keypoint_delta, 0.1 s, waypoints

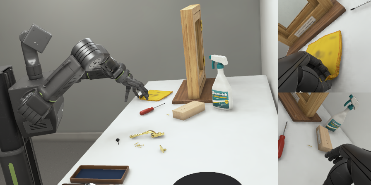R -78 475 1496, 0 100 0, 100 0 8, 81, tips 13 -10 103, 18 89 104, 3 90 105, -11 90 102, -24 88 86. L -77 588 1889, -1 100 7, -100 -1 -5, 2, tips 13 -34 102, 19 -49 104, 5 -48 104, -8 -36 47, -18 -35 43. Camera 1464, -4 29 96, 99 13 0

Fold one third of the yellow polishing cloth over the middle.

R500500500500499501500499501 L538471497478496501469500500t501494498i500505499m500503499r500500500l500500500
